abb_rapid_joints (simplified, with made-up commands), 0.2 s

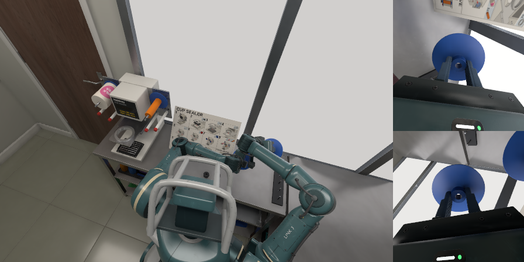R joints 132 11 -113 96 -98 91 -123, 531 -79 323, 66 -40 -64, -11 78 -61, 30. L joints 73 18 -70 114 34 -103 -6, 497 18 188, 71 -3 -70, 70 12 70, 31. Torso joints 342. Base. Camera -110 -96 1077, 53 36 -76, 59 -81 3
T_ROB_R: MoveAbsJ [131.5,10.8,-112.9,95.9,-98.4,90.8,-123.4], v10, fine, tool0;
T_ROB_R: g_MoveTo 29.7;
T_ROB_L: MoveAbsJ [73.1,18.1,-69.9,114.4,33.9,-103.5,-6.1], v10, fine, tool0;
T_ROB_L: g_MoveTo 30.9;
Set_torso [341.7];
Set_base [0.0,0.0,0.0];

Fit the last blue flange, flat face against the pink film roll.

T_ROB_R: MoveAbsJ [135.4,10.2,-113.4,97.7,-99.0,90.8,-125.3], v150, fine, tool0;
T_ROB_R: g_MoveTo 0.0;
T_ROB_L: MoveAbsJ [73.2,18.0,-69.7,114.3,34.1,-103.6,-6.2], v10, fine, tool0;
T_ROB_L: g_MoveTo 0.0;
Set_base [-0.1,0.1,0.0];
